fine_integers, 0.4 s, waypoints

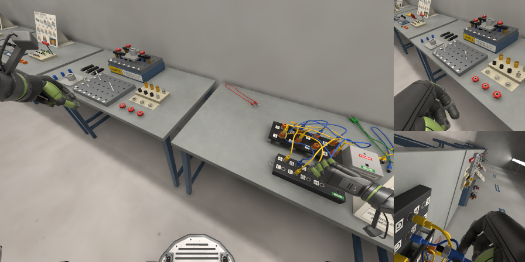R 375 -449 134, 89 -22 -40, 24 97 1, 1, tips 19 34 106, 19 57 108, 7 45 63, -10 43 56, -22 42 51. L 467 361 338, 30 -36 -89, -76 -64 0, 11, tips 17 -28 106, 17 -65 108, 6 -43 74, -10 -40 66, -21 -39 59. Base. Head 0 48. Camera 99 0 619, 67 0 -74, 0 -100 0
37483,-44893,13392,2498,19708,-1483,130,1876,3448,10587,1850,5658,10758,653,4499,6270,-976,4285,5575,-2206,4197,5083,46683,36081,33836,26016,-12082,6364,1092,1740,-2838,10605,1746,-6520,10762,632,-4339,7385,-1004,-4043,6574,-2124,-3887,5924,0,0,0,5,8387

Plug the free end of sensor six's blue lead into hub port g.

37406,-44842,11157,2470,19726,-1474,0,1872,4145,10290,1948,4959,10464,653,4498,6296,-981,4294,5545,-2141,4115,5161,46746,36064,33808,26026,-12087,6355,1108,1775,-2779,10646,1725,-6525,10734,630,-4346,7402,-1007,-4047,6592,-2092,-3889,5922,16,6,-1,-10,8372
